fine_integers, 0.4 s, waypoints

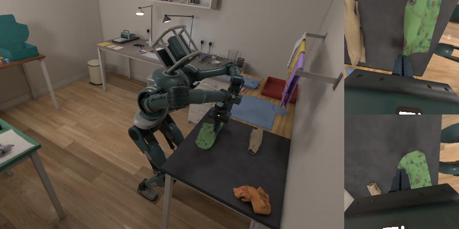R 391 -97 915, 1 -3 -100, -100 1 -1, 2. L 390 130 915, 0 -8 -100, -100 1 0, 3. Base. Camera 579 -985 1592, -38 73 -57, 86 50 6
39089,-9683,91504,21996,-22164,463,231,39011,12967,91474,21717,-21941,861,265,0,0,0

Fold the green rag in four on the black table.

42291,-8764,88967,22045,-22127,448,60,42226,13844,88912,21644,-21900,1021,438,-15,-11,-2
